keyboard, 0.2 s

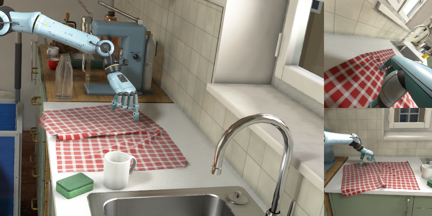R -78 655 1722, 0 100 0, 73 0 -68, 83, tips 18 -13 147, 18 124 148, 8 52 88, -12 48 79, -25 47 71. Camera 711, 4 34 94, 99 -11 0

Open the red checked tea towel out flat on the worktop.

> a30 r3 w3 q8
